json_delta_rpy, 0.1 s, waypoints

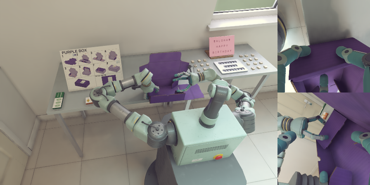R 477 -36 910, 5 99 -16, 1 -16 -99, 109, tips 0 -63 147, 54 31 147, -54 31 147. L 463 159 855, 32 -20 -93, 87 45 20, 62, tips 0 34 146, 31 -18 147, -42 -23 147. Base. Camera -359 354 1724, 69 -10 -72, -16 -99 -2

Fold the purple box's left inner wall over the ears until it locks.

{"right": {"position": {"x": 0.9, "y": 0.9, "z": -7.1}, "rotation": {"roll": 0.7, "pitch": 1.2, "yaw": 0.2}, "grip": 0.83, "thumb": {"thumb_x": 0.0, "thumb_y": -0.1, "thumb_z": 0.0}, "index": {"index_x": 2.0, "index_y": 11.3, "index_z": -1.9}, "middle": {"middle_x": -2.0, "middle_y": 7.0, "middle_z": 0.0}}, "left": {"position": {"x": -1.2, "y": 3.5, "z": -9.2}, "rotation": {"roll": 11.8, "pitch": -14.2, "yaw": 4.8}, "grip": 0.29, "thumb": {"thumb_x": 0.0, "thumb_y": -17.6, "thumb_z": 0.0}, "index": {"index_x": -17.1, "index_y": 9.5, "index_z": 0.1}, "middle": {"middle_x": -1.9, "middle_y": -2.1, "middle_z": -0.1}}, "base": {"forward": -0.3, "left": -0.6, "turn_left": 0.0}}
